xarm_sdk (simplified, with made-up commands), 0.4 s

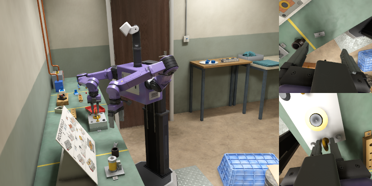R 394 -106 86, 0 0 -100, 83 -55 0, 26. L 462 270 141, 0 0 -100, -93 -37 0, 94. Base. Camera 1205 1410 755, -60 -74 -31, -77 64 -4
right.set_servo_cartesian([394.3, -105.8, 86.1, -179.9, 0.3, 56.4])
right.set_gripper_position(239)
left.set_servo_cartesian([462.2, 269.6, 141.4, 179.9, -0.1, -68.5])
left.set_gripper_position(848)
base.move(0.0, 0.0, 0.0)

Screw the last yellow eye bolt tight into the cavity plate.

right.set_servo_cartesian([396.1, -111.9, 121.5, -179.9, 0.3, 56.2])
left.set_servo_cartesian([462.1, 269.5, 141.4, 179.9, -0.1, -68.5])
left.set_gripper_position(850)
base.move(0.0, 0.1, 0.0)
